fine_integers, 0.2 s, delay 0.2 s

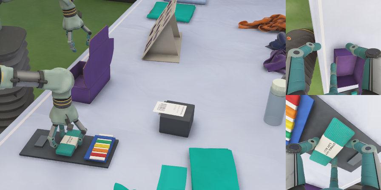R 434 -484 831, 0 0 -100, -98 20 0, 62, tips 0 -46 146, 31 23 145, -26 19 144. L 441 120 925, 18 0 -98, 97 17 17, 70, tips 0 43 145, 37 -22 146, -37 -21 145. Base. Camera 595 -1567 1656, 8 86 -51, 100 -8 3
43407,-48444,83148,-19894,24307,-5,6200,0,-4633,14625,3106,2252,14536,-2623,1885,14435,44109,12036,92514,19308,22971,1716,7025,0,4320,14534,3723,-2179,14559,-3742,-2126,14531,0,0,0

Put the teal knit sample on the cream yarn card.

43407,-48431,83165,-19896,24306,-7,4567,0,-3406,14438,3046,1027,14414,-3125,1160,14464,44107,12039,92514,19297,22961,1694,6991,0,4307,14533,3723,-2195,14525,-3746,-2111,14498,4,-13,0
